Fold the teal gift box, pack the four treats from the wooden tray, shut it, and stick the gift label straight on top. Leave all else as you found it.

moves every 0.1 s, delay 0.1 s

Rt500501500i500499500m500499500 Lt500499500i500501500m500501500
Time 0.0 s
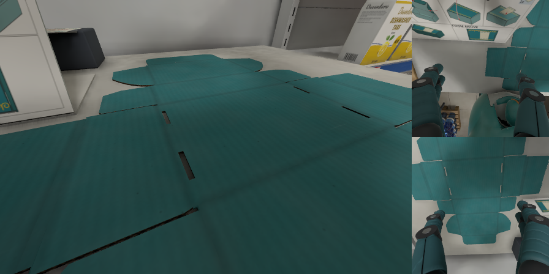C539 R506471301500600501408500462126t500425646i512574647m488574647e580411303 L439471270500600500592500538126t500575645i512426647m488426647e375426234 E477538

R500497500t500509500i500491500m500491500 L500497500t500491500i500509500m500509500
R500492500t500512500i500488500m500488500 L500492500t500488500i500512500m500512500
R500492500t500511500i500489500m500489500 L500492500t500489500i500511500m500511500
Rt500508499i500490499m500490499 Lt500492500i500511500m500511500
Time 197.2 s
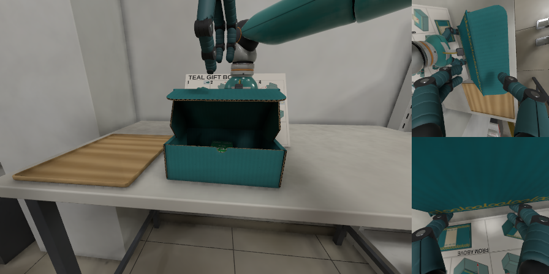C518 R521527359501600505402499521100t500441646i512558646m488558647e561465293 L504484328507594534476535409063t500541645i512460646m488459646e428419288 E505518

L502497518503483498500
hold
hold
hold
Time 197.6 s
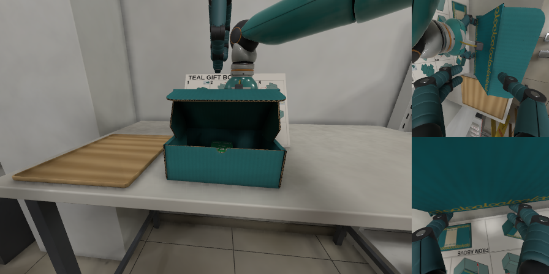C518 R521527359501600505402499521100t500441646i512558646m488558647e561465293 L505483333504593537490537408063t500541645i512460646m488459646e431418289 E505518

hold
L500507495500500500500
L500514491
L499518489499500500500
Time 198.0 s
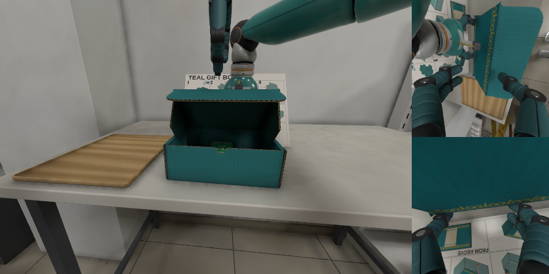C518 R521527359500600505402499521100t500441646i512558646m488558647e561465293 L505486331504593537490537408063t500541645i512460646m488459646e431419289 E505518

L499517489
L499517490499500500500
L499517491498500500500
L500517498495500500500e503506504
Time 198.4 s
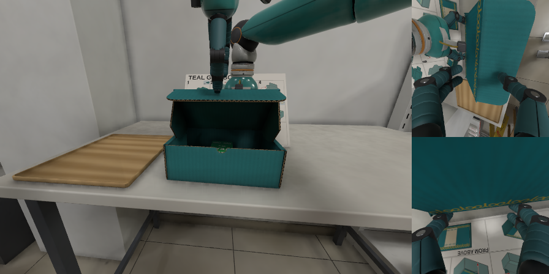C518 R521527359500600505402499521100t500441646i512558646m488558647e561465293 L504494326504594535490535407063t500541645i512460646m488459646e431421290 E505518

L500518505492500501500
L501519509491500501500
L501518510492500501500
L501518511494500501500
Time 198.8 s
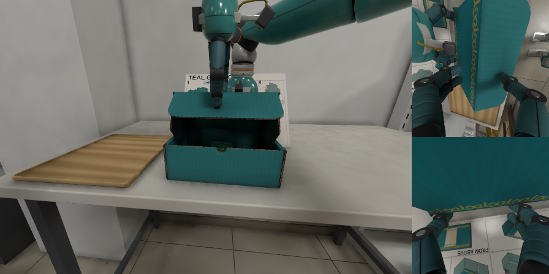C518 R521527359501600505402499521100t500441646i512558646m488558647e561465293 L504502329502597523490523403065t500542645i512460646m488459646e433427294 E505518

L501518512495500500500t500499501
Ri500500501 L500517512496500500500
Rt500500499 L500516511498500500500
L500517503503500500500t500496500
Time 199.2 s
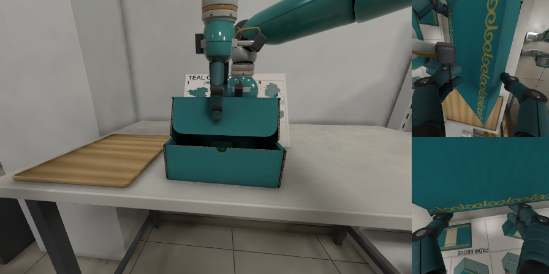C518 R521527359501600505402499521100t500441646i512558647m488558647e561465293 L505509333502599516490517402068t500545646i512460646m488459646e436433297 E505518

L499517494509500499500t500494500
L499516488512500499500e496491496
L499514487512500499500t500493500e500490496
L500508491507500499500e500493497
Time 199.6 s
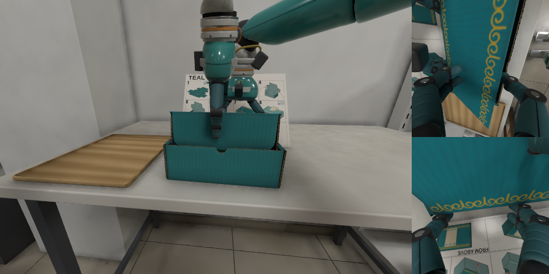C518 R521527359500600505402499521100t500441645i512558647m488558647e561465293 L504516329503595530490530405065t500542646i512460646m488459646e435431296 E505518

Ri500500499 L500503497
Rt500500501 Lt500496499
hold
L500500500
L500501494498500500500
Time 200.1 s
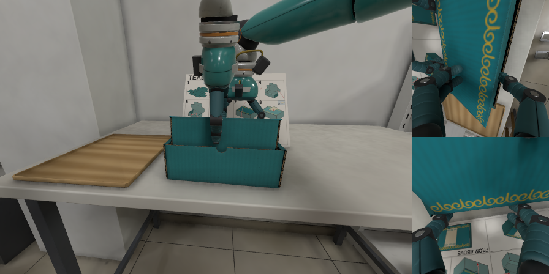C518 R521527359501600505402499521100t500441646i512558646m488558647e561465293 L504516328503595532490532406064t500541645i512460646m488459646e435431296 E505518

L499502487494500500500
L499504484492500500500
L498506483491500501500t500502500
L499508486489500501500t500503500i500502500m500502500
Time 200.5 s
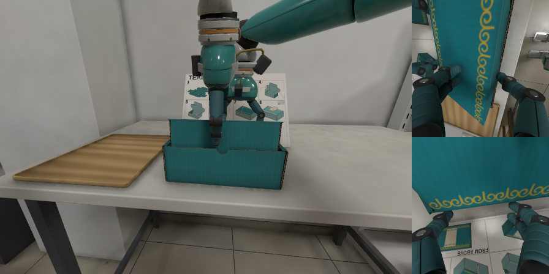C518 R520527359501600505402500521100t500441646i512558646m488558647e561465293 L504518323503597523490523403062t500538645i512458646m488458646e434432297 E505518

L499510491486500501500m500503500
L499511496486500502500i500503500
L500509499487500502500m500504500
L500506500492500501500
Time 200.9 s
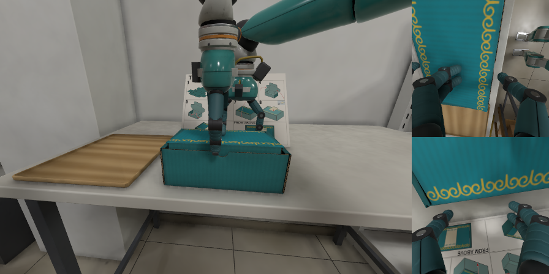C518 R521527359501600505402499521100t500441646i512558646m488558647e561465293 L503521319500600505490505401064t500540645i512459646m488459646e435438299 E505518

Lt500501501i500503501
Lm500502501
hold
R501496501t500504500i500495500m500496500 L499500499499501500500t500496500i500506500m500505500
